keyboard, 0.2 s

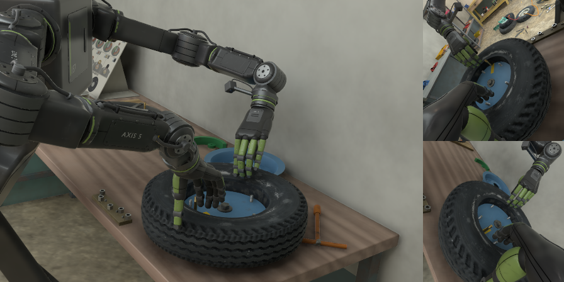R -6 496 938, 5 100 -1, 46 -1 89, 88, tips 15 -5 125, 21 97 126, 4 98 126, -12 99 122, -27 98 105. L 123 489 1185, 10 99 -4, 46 -1 89, 94, tips 15 8 124, 21 -101 126, 4 -101 125, -12 -101 122, -27 -97 106. Base. Camera 607, 2 34 94, 100 -7 0

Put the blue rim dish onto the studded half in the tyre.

R> r34 z4 thumb 0 -1 0 index 0 1 0 L> r34
